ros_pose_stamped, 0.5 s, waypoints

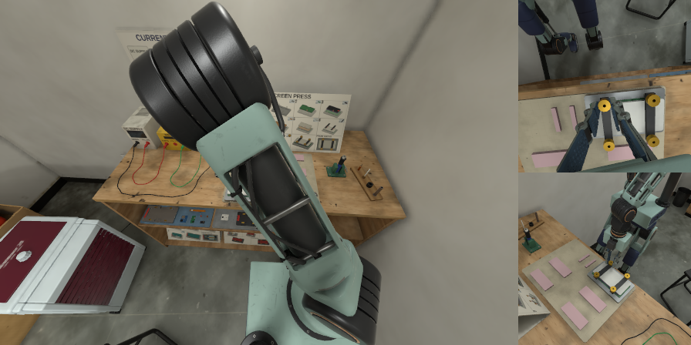R 387 161 73, 1 0 -100, -14 99 0, 24. Base. Camera -4 138 692, 63 3 -78, 4 -100 0
pose: {position: {x: 0.3867, y: 0.1612, z: 0.0729}, orientation: {x: -0.069, y: 0.998, z: 0.002, w: 0.004}}
gripper: {position: 0.0244}
base: {forward: 0.0000, left: 0.0000, turn_left: 0.000}

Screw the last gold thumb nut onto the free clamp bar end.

pose: {position: {x: 0.3846, y: 0.1631, z: 0.0729}, orientation: {x: -0.468, y: 0.884, z: 0.003, w: 0.002}}
gripper: {position: 0.0394}
base: {forward: 0.0003, left: 0.0001, turn_left: 0.000}
